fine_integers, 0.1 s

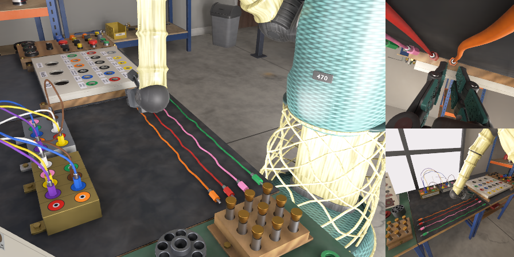R 518 -503 41, -38 -84 -38, 91 -41 0, 19. Base. Camera 1183 324 531, -66 -56 -51, -65 76 0
51832,-50286,4100,18508,11871,-12427,1915,0,0,0

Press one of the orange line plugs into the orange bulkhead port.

51851,-50311,3194,18556,11829,-12440,1914,-3,1,-1
